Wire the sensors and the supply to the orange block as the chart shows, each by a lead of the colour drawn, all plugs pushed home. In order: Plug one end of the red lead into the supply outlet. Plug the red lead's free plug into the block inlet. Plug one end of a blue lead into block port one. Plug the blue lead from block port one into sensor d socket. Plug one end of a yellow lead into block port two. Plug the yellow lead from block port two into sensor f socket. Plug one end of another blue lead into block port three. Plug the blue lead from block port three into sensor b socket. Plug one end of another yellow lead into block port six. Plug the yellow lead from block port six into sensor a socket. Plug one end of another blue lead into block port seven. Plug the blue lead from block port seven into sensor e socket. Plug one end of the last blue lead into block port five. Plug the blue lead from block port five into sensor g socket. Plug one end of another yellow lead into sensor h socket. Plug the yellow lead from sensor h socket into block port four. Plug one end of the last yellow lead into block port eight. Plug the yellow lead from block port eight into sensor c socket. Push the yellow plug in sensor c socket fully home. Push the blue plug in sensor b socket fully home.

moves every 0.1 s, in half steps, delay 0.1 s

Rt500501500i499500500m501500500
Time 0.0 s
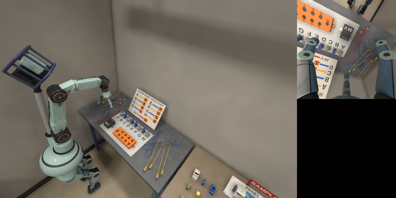C539 R423717493501600500433500574142t500418647i571541647m429541647e361646432

R500500502493518507500t500512500i490494500m510494500
R497500506479546516500
R494508513470562521500t500510499i491495499m509495499
R484518519466562518500t500507499i491495499m509495499
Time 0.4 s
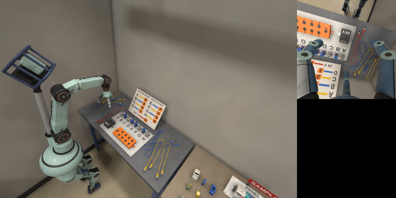C539 R422717494489599488456506590123t500430647i560535647m440535647e368649440

R473536524463558513500t500506500i490495500m510495500
R466554528462556509500t500505500i490494500m510494500
R461570533460552505500t500506500i489494500m511494500
R459580535459550503500t500507500i490494500m510494500
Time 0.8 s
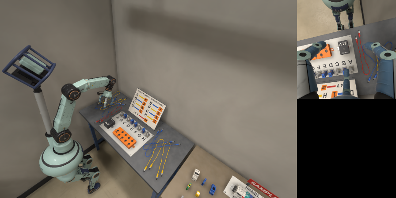C539 R414728500473591469496532595100t500438646i549528647m451528647e377657453

R459590533458548498500t500508500i490494500m510494500
R462598530458542496500t500508500i490494500m510494500
R469606525462536495500t500509500i490494500m510494500
R478610518467530492500t500509500i490494500m510494500
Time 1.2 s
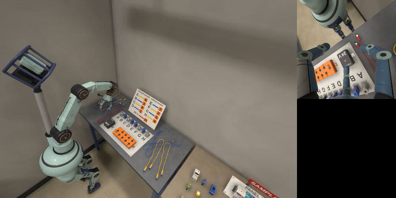C539 R406746505464581453523556579079t500446646i538522647m462522647e382665465

R486610512471526493500t500511500i490494500m510494500
R488608508473522493500t500512500i489494500m510494500
R491592502481514492500t500512500i489494500m511494500
R494568499492506497500t500512500i491495500m509495500
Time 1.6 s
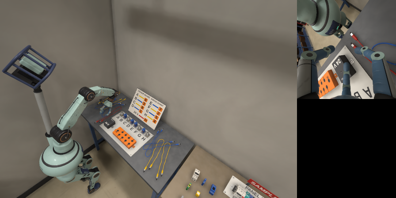C539 R403772507459571442541571558047t500462647i524514647m475514647e389683480

R494546497t500512500i495497500m505497500
R497532495t500512500i497498500m503498500
R498520498t500503499i494496498m506496498
Rt500513494i480488489m520488489
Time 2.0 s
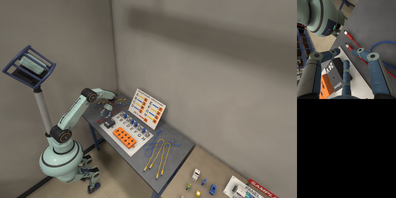C539 R402780507458570443541571557029t500475646i518511647m481511647e390686482

Rt500506498i493496497m507496497
Rt500514495i487492492m513492492
Rt500496502i507504504m494504504
Rt500495504i511507506m489507506
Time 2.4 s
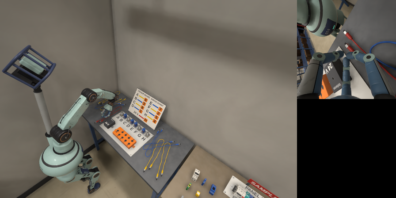C539 R402780507458571443541571557004t500486642i507503641m493503641e390686482

Ri512508506
hold
hold
R491508492
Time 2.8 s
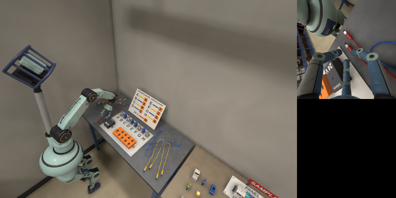C539 R402780507458571443541571558026t500478647i518511647m482511647e390686482

R479524482500502500500
R477530480
R488528488
R495524493
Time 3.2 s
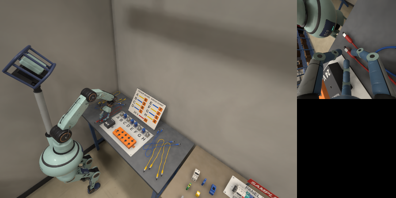C539 R398785503458571443542571557027t500478647i519511647m482511647e390686482

R497522495
R498518498
R498514498
R498508498
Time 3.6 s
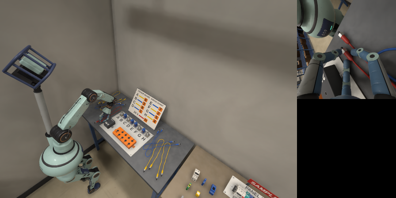C539 R398789503458571443542571557026t500478647i518509646m482510647e390687483

R498506498m499501500
Ri500503501m499502500
hold
Ri501504502m498503501
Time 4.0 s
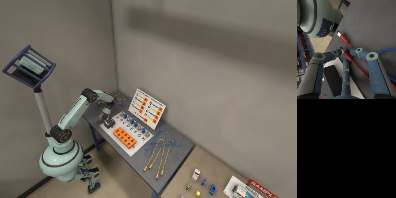C539 R398789503458571443542571557025t500478647i518508646m482509646e390687483

Ri501505502
Rt500497500i484493495m500502501
Rm514493496
Ri484493494m515493495
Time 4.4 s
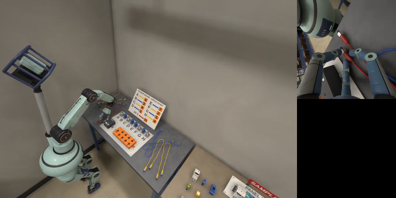C539 R398790503458571443542571557018t500476647i509504644m484508646e390687483

Ri484493492
Ri481495490
Ri482497490
Ri485500492
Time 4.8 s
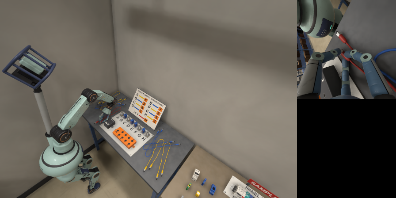C539 R398790502458571443542571557016t500476647i507497643m484505647e390688483

Ri486502493m514496493
Ri486503493m514495493
hold
hold
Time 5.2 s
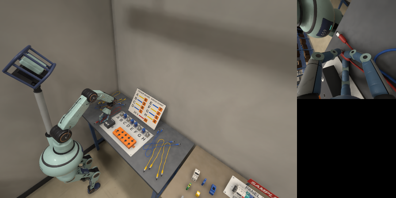C539 R398790502458571443542571557016t500476647i507498643m484505647e390688483

hold
hold
hold
hold
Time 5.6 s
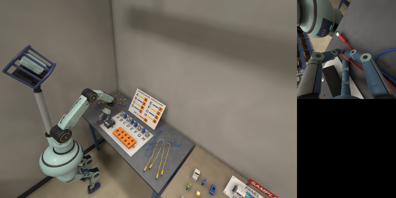C539 R398790502458571443542571557016t500476647i507498643m484505647e390688483

R500498500i491499495m511496495
Ri496501499m504499499
R502496500t500499500i501501500m499501500
R502492502t500496500i503503500m497502500
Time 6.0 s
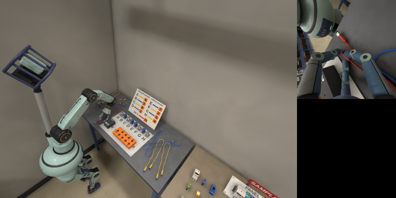C539 R398789502458571443542571557017t500475647i507497643m483506647e390687483

R501486504t500495500i504503500m496502499
R503480505t500499500
R508476510t500502500i507506502m496503500
R513472517t500504500i509509503m498503500
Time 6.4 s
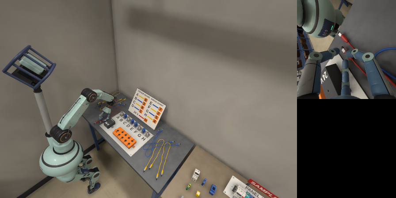C539 R399785504458571443542571557025t500473647i512501643m479508646e390686482

R514470521i509509503m499503500
R515472519i506507502m500503500
R508484512i503505501
Ri502503501
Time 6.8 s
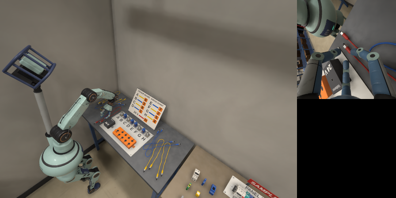C539 R402780508458571443542571557032t500475647i520510646m479512646e390686482

R500500500
hold
hold
hold
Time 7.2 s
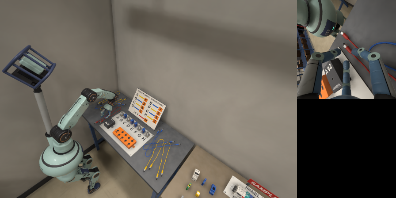C539 R402780508458571443542571557033t500475647i521512647m478512647e390686482

hold
hold
R490516480500506500500t500503500i498499500m503499500
R480532464500510500500t500507497i492496497m508496497
R483534470t500502500i498499500m503499500
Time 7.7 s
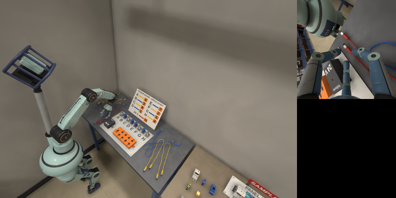C539 R400782505456571444543571556030t500477647i520511647m480512646e390685481

R490528486t500508497i491495496m509495496
R495524495t500498501i502501501m498501501
R496520497t500498501
R498516498
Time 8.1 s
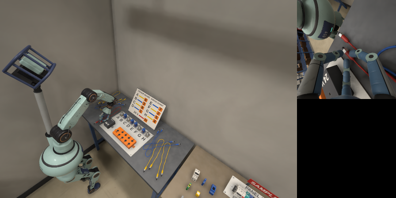C539 R398788502455571445544571555020t500481646i515509645m485509645e391686482

R498512498
Ri502502501m497503502
hold
Ri502503502m496506503
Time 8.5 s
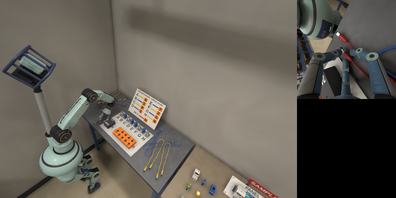C539 R398790502456571445544570555023t500479647i517509646m484506645e391687482

Ri502504502m496507503
Ri503504502m496508503
Rt500497500i490496501m509498501
Ri485493494m517494493
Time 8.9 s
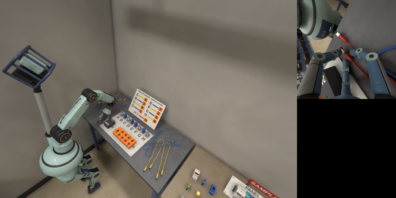C539 R398790502456571445545570556023t500479647i517509646m483507646e391686482

Rt500497500i486494494m516495493
Ri490499495m512498494
Ri490502497m512499496
Rm513499496
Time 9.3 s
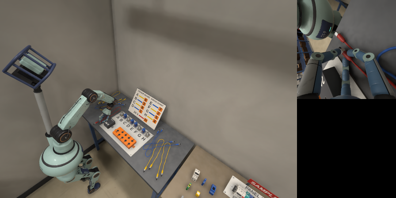C539 R398790501456571445544571555017t500475647i513503645m488504645e391687482

Rm514498495
Rm514497494
Ri489502496
hold
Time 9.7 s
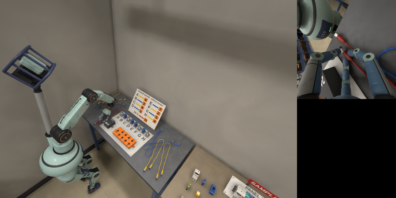C539 R398790501455571445544571555018t500475647i514504646m489504646e391687482

hold
hold
hold
hold
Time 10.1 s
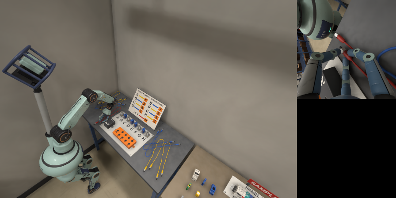C539 R398790501455571445544571555018t500475647i514504646m489504646e391687482

hold
hold
hold
hold
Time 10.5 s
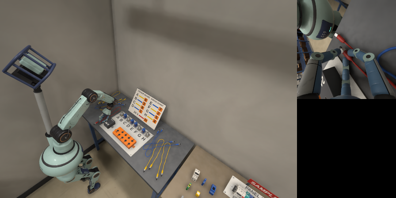C539 R398790501455571445544571555018t500475647i514504646m489504646e391687482

hold
hold
hold
hold
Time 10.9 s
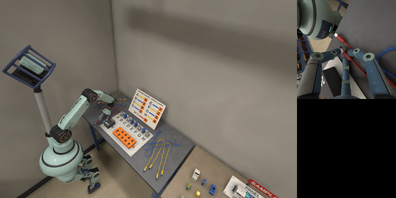C539 R398790501455571445544571555018t500475647i514504646m489504646e391687482

hold
hold
hold
hold
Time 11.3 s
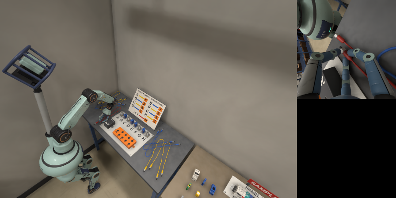C539 R398790501455571445544571555018t500475647i514504646m489504646e391687482

hold
R500490500
R500478500
R502462500
